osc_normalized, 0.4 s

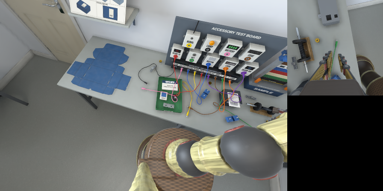R 233 -596 136, -7 -16 -98, -91 42 0, 22. Base. Camera 35 188 911, 43 3 -90, 5 -100 0

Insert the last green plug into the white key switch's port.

[-0.237, -0.323, -0.252, 0.005, -0.005, -0.273, 0.67, 0.000, 0.000, 0.000]
